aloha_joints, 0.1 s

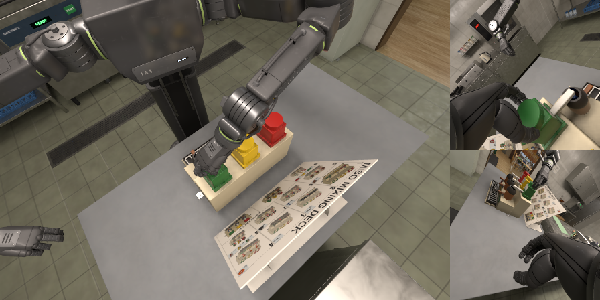R joints 81 83 -89 82 127 -72 -79, 449 -449 202, 0 0 -100, 34 94 0, 22, tips 13 22 104, 20 57 105, 6 56 105, -9 34 55, -18 33 50. L joints 105 34 -110 107 111 -41 -22, 461 9 240, 1 1 -100, -10 100 1, 46, tips 12 -11 105, 20 -69 105, 4 -69 105, -8 -34 48, -18 -34 44. Torso joints 749. Base. Camera 705 -5 750, -47 10 -88, 39 91 -10
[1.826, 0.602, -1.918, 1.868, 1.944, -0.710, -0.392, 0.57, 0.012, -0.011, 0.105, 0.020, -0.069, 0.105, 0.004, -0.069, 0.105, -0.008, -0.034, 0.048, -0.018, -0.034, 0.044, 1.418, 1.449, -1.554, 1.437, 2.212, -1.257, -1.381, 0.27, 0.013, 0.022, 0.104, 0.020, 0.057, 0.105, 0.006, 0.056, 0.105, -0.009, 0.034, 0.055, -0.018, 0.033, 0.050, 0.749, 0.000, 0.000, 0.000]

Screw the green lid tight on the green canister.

[1.788, 0.605, -1.874, 1.840, 2.001, -0.761, -0.514, 0.39, 0.014, -0.035, 0.100, 0.019, -0.056, 0.103, 0.005, -0.056, 0.102, -0.008, -0.034, 0.047, -0.018, -0.035, 0.043, 1.418, 1.452, -1.554, 1.440, 2.212, -1.257, -1.381, 0.27, 0.013, 0.022, 0.104, 0.020, 0.057, 0.105, 0.006, 0.056, 0.105, -0.009, 0.034, 0.055, -0.018, 0.033, 0.049, 0.749, 0.000, 0.000, 0.000]
